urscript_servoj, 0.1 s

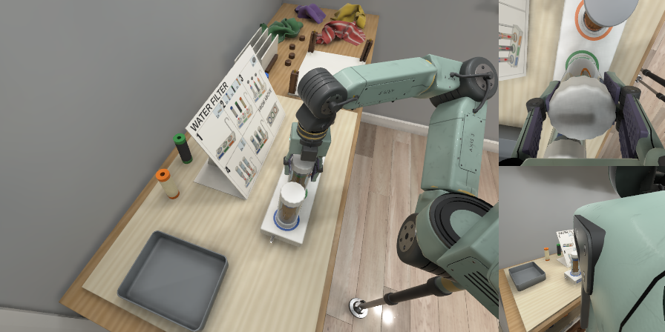R joints 56 114 -62 125 -54 96 119, 537 91 161, 0 0 -100, -66 -75 0, 57. Torso joints 614. Base. Camera 299 396 685, 50 -31 -81, -55 -84 -2
servoj([0.9817, 1.9964, -1.0803, 2.1877, -0.9450, 1.6800, 2.0683])
rq_move(134)
set_torso([0.614])
set_base([0.000, 0.000, 0.0000])

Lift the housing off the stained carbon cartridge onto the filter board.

servoj([0.9675, 1.9713, -1.0719, 2.1874, -0.9575, 1.7026, 1.9707])
rq_move(153)
set_base([0.000, 0.000, 0.0002])
